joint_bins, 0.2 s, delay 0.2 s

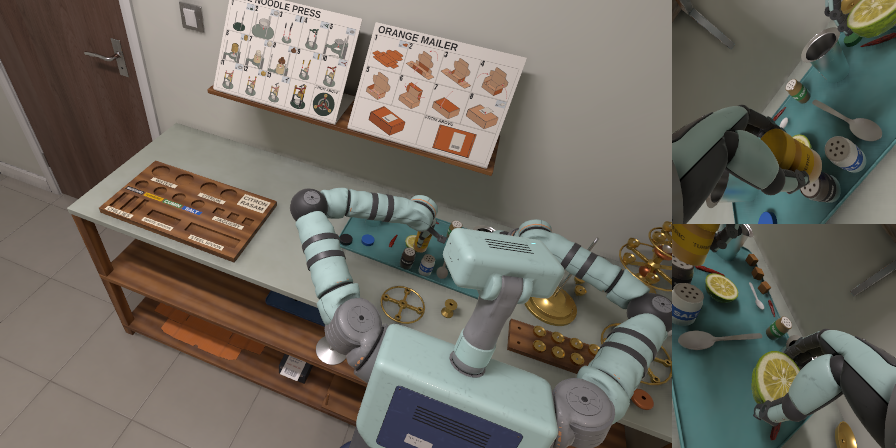R joints 109 56 -77 101 95 -71 65, 604 -52 133, 0 0 -100, 87 50 0, 52, tips 13 7 105, 18 72 105, 4 71 105. L joints 114 73 -85 117 93 -77 89, 570 149 137, 0 0 -100, -98 17 0, 32, tips 13 -16 104, 17 -61 105, 4 -61 105. Torso joints 121. Base. Camera -382 157 1056, 69 19 -70, 35 -93 9

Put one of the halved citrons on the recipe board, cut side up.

128 128 128 128 128 128 128 117 128 128 128 128 128 128 128 128 128 128 128 128 128 128 128 128 56 128 128 128 128 128 128 128 128 128 128 128 128 128
